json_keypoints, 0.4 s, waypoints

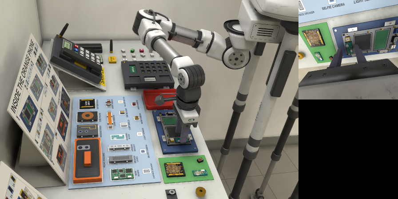R 437 341 52, 1 0 -100, 29 -96 0, 38. Base. Camera 538 1168 777, 1 -81 -58, -100 -7 7
{"arm": {"points": [435.9, 340.8, 172.1, 428.5, 368.8, 52.1, 445.3, 313.3, 52.1]}, "base": [0.0, 0.0, 0.000]}

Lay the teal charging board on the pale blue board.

{"arm": {"points": [431.6, 337.4, 169.5, 425.9, 362.5, 49.5, 437.3, 311.9, 49.6]}, "base": [-0.1, -0.1, 0.000]}
